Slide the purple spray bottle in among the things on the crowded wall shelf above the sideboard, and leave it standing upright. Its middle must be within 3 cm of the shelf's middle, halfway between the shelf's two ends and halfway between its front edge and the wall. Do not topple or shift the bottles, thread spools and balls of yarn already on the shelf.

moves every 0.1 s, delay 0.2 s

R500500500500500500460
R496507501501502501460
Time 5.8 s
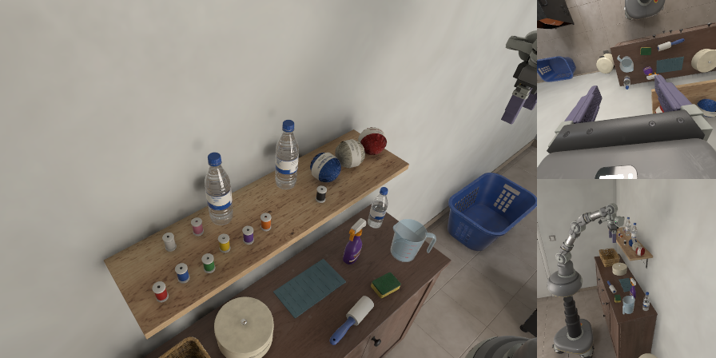C543 R656633454500600500421500439094e656615380

R489520503503504502460
R481535505505507504460
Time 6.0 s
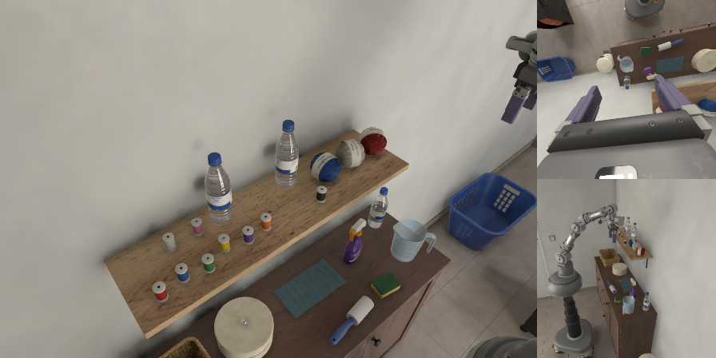C543 R656633454500600500421500439094e656615380

R474547506508509505479
R471555507510511506500
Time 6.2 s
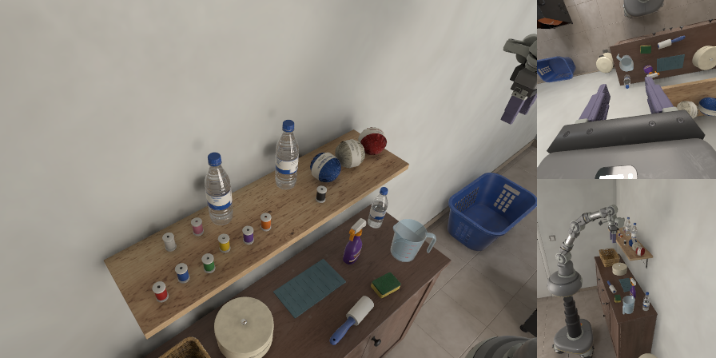C543 R654636455499600501419500441054e656614379

R469559507511512506500
R468560506512512507500
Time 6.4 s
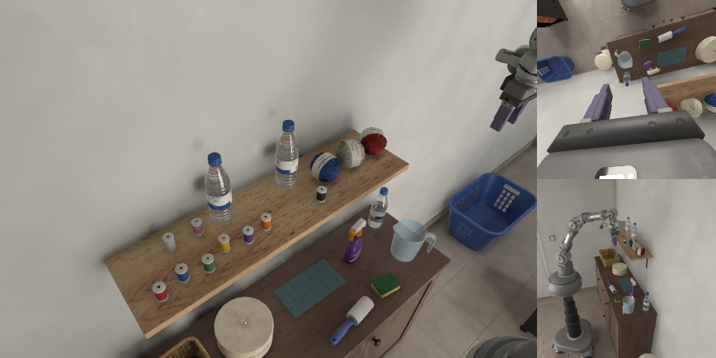C543 R648647457495600507415500447042e655609371

R468561505512512507500
R469561504513512506500
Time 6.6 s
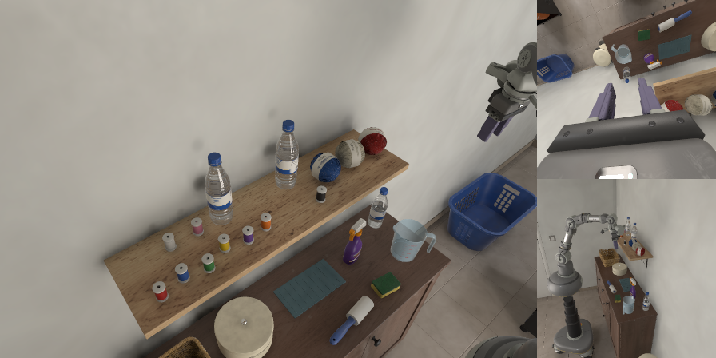C543 R643657458493599514412500453042e654607366

R470561504514511506500
R471561503515510506500
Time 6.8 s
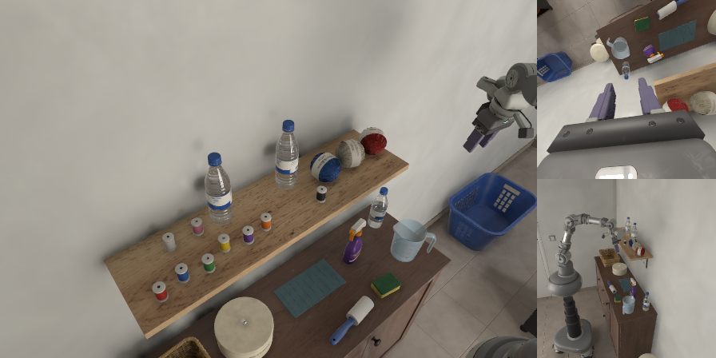C543 R639664459491598519410500457042e654607364

R472562503515508506500
R473563503515507505500
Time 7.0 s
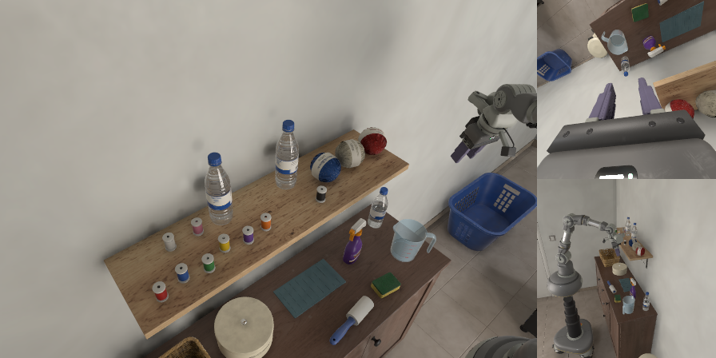C543 R633677460489595529407500464042e652605360

R474563503516505505500
R475563503516504505500
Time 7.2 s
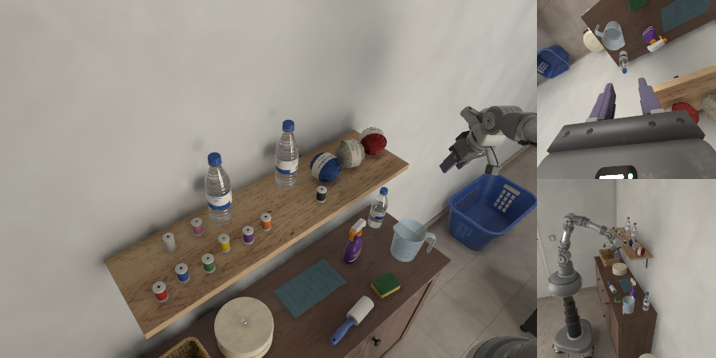C543 R629688460487592538405500468042e651605360

R476563502517502505500
R477563502517500505500
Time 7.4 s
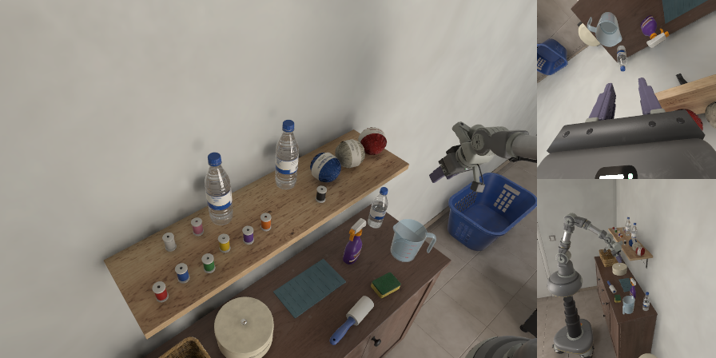C543 R624698461486588546404500471042e650606362

R478563503517498505500
R478563504517496506500
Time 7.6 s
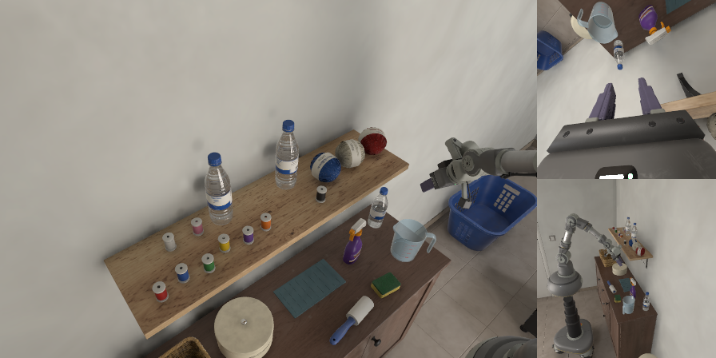C543 R621709462484583554404500472042e647608366

R478563505516493506500
R478564507516491506500
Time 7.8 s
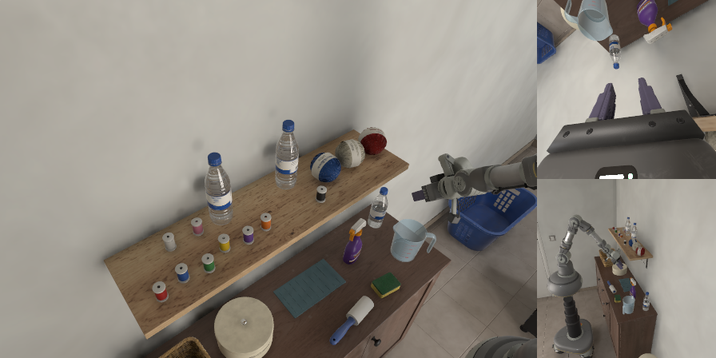C543 R617719462481577561405500470042e645611372

R477563508515488507500
R477564508515486507500
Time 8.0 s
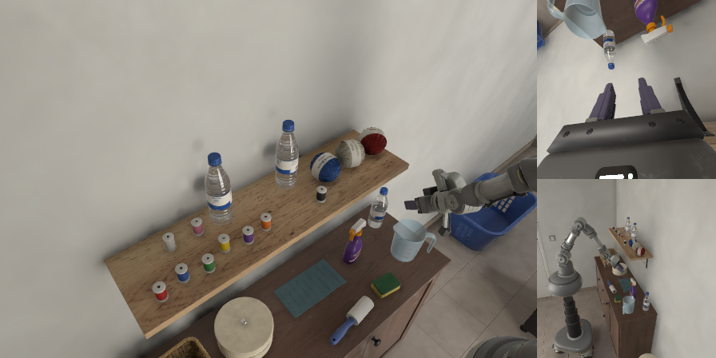C543 R614730463476570567406500466042e645617382

R477563509515484508500
R477563509515483509500
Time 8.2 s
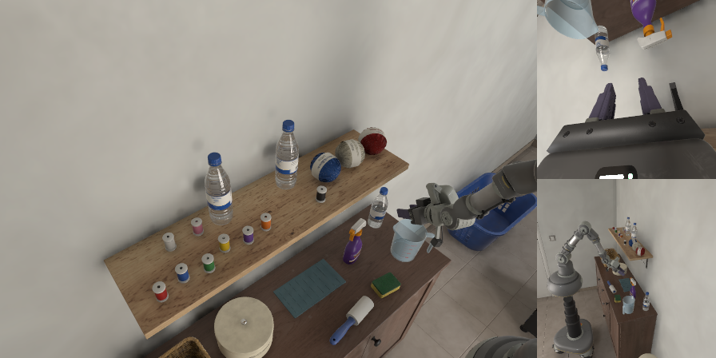C543 R611738465471565570408500461042e644621388

R477563509514482509500
R478561508513483510500
